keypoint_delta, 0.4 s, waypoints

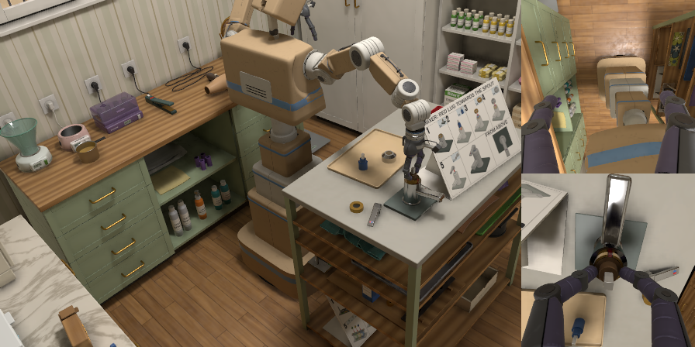R 371 1054 1370, 0 100 0, -68 0 -74, 27, tips 0 -21 146, 0 22 147. L 82 888 2316, 0 100 0, 68 0 -73, 126, tips 0 75 146, 0 -74 147. Base. Camera 2035, -8 58 81, 99 14 0

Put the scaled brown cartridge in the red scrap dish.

R500499500484501484514501517t500519492i500473487 L500500500501499500500500500 B500500500
